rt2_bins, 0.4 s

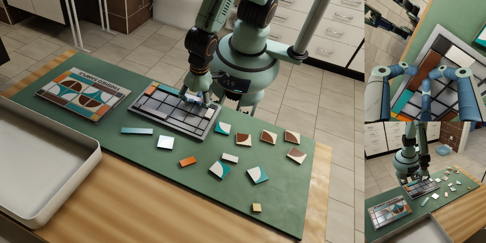R 345 -68 881, -11 3 -99, 99 2 -11, 20, tips 0 -24 133, 11 10 131, -12 10 131. Base. Camera 1032 128 1516, -65 -23 -72, -42 90 9

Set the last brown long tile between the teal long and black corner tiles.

0 130 125 127 124 121 128 245 128 128 128 129 127 129 127 127 128 128 128 128
